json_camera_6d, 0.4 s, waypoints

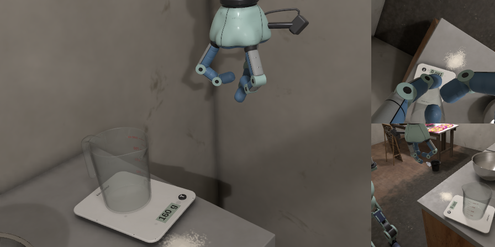R 93 -50 676, 8 89 45, -67 38 -63, 11, tips 0 4 145, 15 9 111, -15 9 110. Camera 545, -8 -89 -45
{"arm": {"position": [0.093, -0.050, 0.676], "rotation": [0.737, 0.255, -0.627, -0.672, 0.382, -0.635], "gripper": 0.011, "thumb": [0.000, 0.004, 0.145], "index": [0.015, 0.009, 0.111], "middle": [-0.015, 0.009, 0.110]}}

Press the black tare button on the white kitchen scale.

{"arm": {"position": [0.084, -0.038, 0.687], "rotation": [0.802, 0.245, -0.544, -0.594, 0.417, -0.688], "gripper": 0.010, "thumb": [0.000, 0.000, 0.146], "index": [0.017, 0.010, 0.109], "middle": [-0.017, 0.010, 0.108]}}
